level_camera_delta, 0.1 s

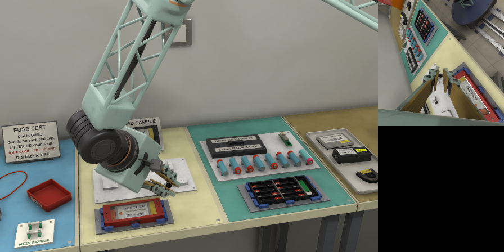R -54 692 960, 40 75 54, -46 67 -59, 14. Base. Camera 768, 0 48 88, 100 1 0

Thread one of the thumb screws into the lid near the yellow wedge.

R493502492505462468497 B500500500
